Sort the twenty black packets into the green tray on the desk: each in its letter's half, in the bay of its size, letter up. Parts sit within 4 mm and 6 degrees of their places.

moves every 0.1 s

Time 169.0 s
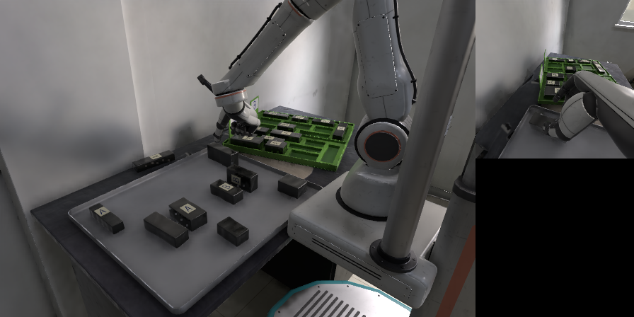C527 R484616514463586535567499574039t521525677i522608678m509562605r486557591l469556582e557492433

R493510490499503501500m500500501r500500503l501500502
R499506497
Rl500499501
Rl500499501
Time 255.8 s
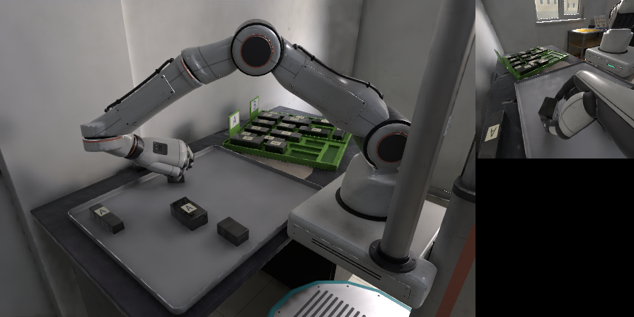C527 R446625474496579561600498509030t522531676i520602678m509564589r485561579l469560572e507528425

Rt502530492i505470492
hold
R501500500
R501502500500500501500
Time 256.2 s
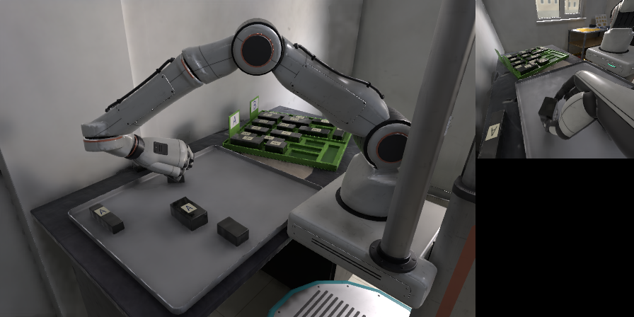C527 R446625474495579561600499509030t521532676i522602678m509564589r485561579l469559572e507528425

R501504500
R502504500
R502504500500500501500
R501502500
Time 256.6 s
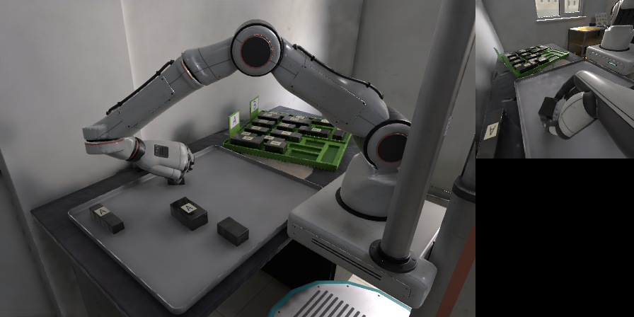C527 R446627474494579561600500509030t521531676i522602678m509564589r485561579l469559572e507528425

R501499500t503531492i504469491
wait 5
R501498500t503527493i503473493
R501498500500500500500t501512498i501488498
R501498499t500499500i500501500
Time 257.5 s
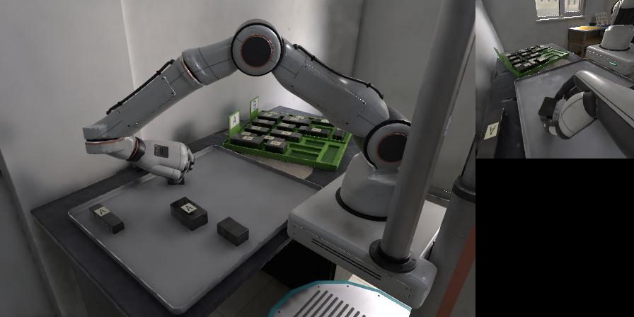C527 R446627474494579561600500509031t522531676i522602678m509564589r485561579l469559572e507528425

R501498499t500499500
Rt500499500i500502500
R501497499t500498500i500501500
R502496498t500496500i500504500m500500501r500500501l500500501
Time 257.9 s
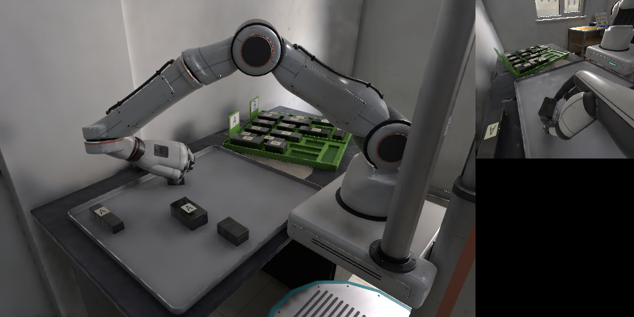C527 R446626473495579561600500509035t521529677i522605678m509564589r485561579l469559572e507528424

R502493496t500492500i500508500m500499507r500499502l500500504
R502489492499499500500t500494500i500506500m500497510r500497509l501497507
R502485490498498499500i500502500m500498511r500498506l501497508
R504481490496496498500m500500508r501496506l501498506
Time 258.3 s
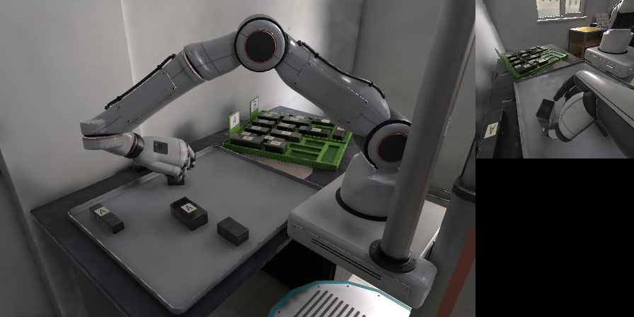C527 R447622470494580560599500511043t521522677i522611678m509561599r486558587l469557579e509525423

R505479491493492497500m500501506r500498505
R506480494490487496500l501500502
R507482497487483495500r500500503l501500502
R507485499484481494500r500501502
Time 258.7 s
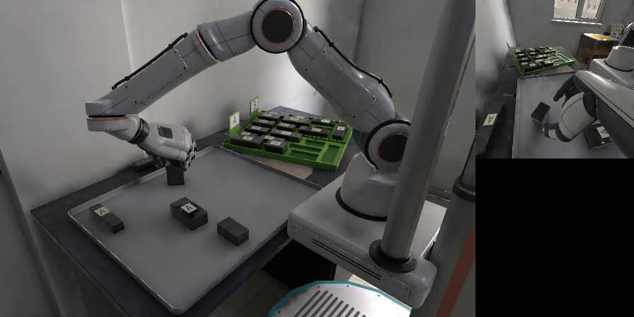C527 R448614467489588546595497530044t521522676i522611678m509562605r486556591l470556583e517515423

R507487500483479494500r500501502l500499501
R506488500483478495500l500499501
R505489500483478497500
R503490500482477498500
